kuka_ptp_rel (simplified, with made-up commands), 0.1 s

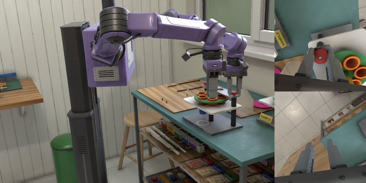R joints 156 61 23 111 -39 -93 54, 455 -356 266, 0 0 -100, -6 100 0, 32. L joints 109 -21 34 42 -3 -83 159, 582 -74 176, 0 0 -100, -100 -7 0, 29. Torso joints 724. Base. Camera 324 -1486 634, -11 95 -30, 99 10 -7

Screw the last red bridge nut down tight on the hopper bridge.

L: PTP_REL {A1 -0.43, A2 0.52, A3 1.40, A4 -0.06, A5 -1.58, A6 -0.37, A7 -8.91}
L: GRIP(0.7)
